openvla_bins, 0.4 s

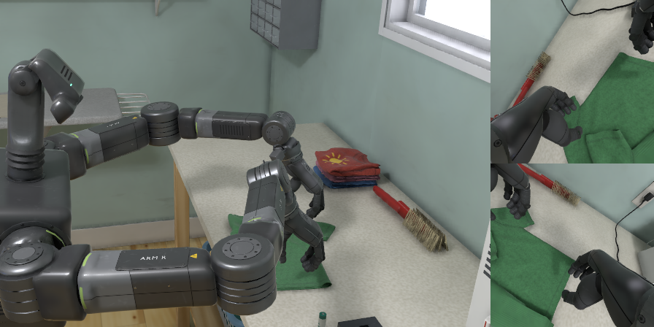R 107 206 1293, -20 86 47, 97 12 20, 33, tips 15 22 125, 21 70 125, 4 71 125, -12 72 122, -28 73 109. L 133 123 1487, -23 88 43, -95 -29 9, 34, tips 15 -23 124, 21 -71 126, 4 -71 125, -12 -72 122, -28 -73 109. Base. Camera 1638, 3 -91 -40

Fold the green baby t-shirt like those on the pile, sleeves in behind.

165 141 141 118 136 105 91 128 128 128 128 128 128 128 128 128 128 128 128 128 128 128 168 141 141 122 139 101 92 128 128 128 128 128 128 128 128 128 128 128 128 128 128 128 128 128 128
